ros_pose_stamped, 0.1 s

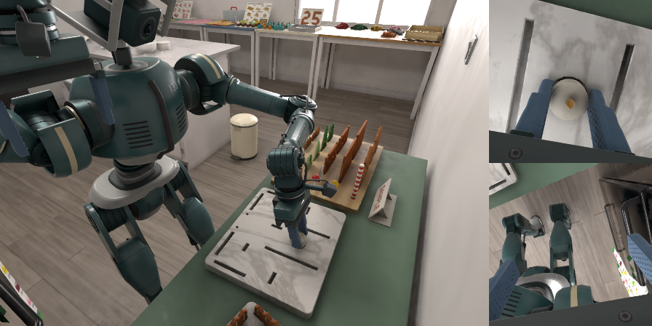R 270 -239 393, 0 0 -100, 0 -100 0, 110. L 501 88 45, 26 4 -96, 18 -98 1, 36. Base. Camera 700 -355 573, -54 64 -55, 77 64 -1
right_pose: {position: {x: 0.2696, y: -0.2394, z: 0.3927}, orientation: {x: -1.000, y: 0.000, z: 0.000, w: 0.000}}
right_gripper: {position: 0.1100}
left_pose: {position: {x: 0.5015, y: 0.0878, z: 0.0450}, orientation: {x: -0.987, y: -0.089, z: -0.133, w: 0.008}}
left_gripper: {position: 0.0355}
base: {forward: 0.0000, left: 0.0000, turn_left: 0.000}

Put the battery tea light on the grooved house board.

left_pose: {position: {x: 0.5010, y: 0.0875, z: 0.0391}, orientation: {x: -0.987, y: -0.089, z: -0.133, w: 0.007}}
left_gripper: {position: 0.0311}
